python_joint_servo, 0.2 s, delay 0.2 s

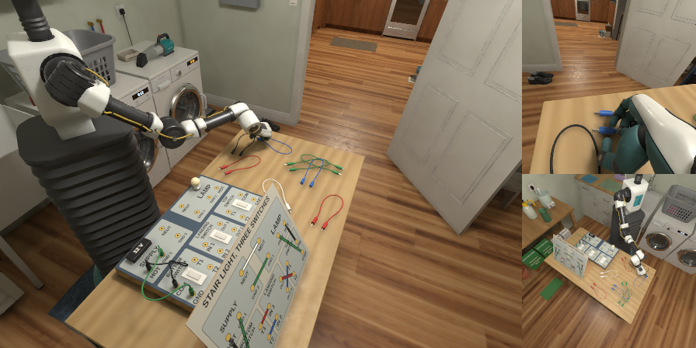R joints 40 4 56 27 -58 5, 662 -183 33, 2 45 -89, 100 -6 0, 9, tips 18 30 106, 18 65 107, 7 44 74, -10 40 66, -21 39 59. Torso joints 445. Base. Camera 0 -1113 830, 44 59 -67, 82 -58 3
arm.servo_j([0.700, 0.072, 0.977, 0.479, -1.013, 0.080])
arm.gripper.move(0.009)
arm.move_thumb(0.018, 0.030, 0.106)
arm.move_index(0.018, 0.065, 0.107)
arm.move_middle(0.007, 0.044, 0.074)
arm.move_ring(-0.010, 0.040, 0.066)
arm.move_little(-0.021, 0.039, 0.059)
torso.move(0.445)
base.move(0.000, 0.000, 0.000)

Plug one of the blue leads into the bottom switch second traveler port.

arm.servo_j([0.757, 0.069, 0.839, 0.502, -0.942, 0.029])
arm.move_index(0.017, 0.065, 0.108)
arm.move_middle(0.007, 0.044, 0.075)
arm.move_ring(-0.010, 0.040, 0.065)
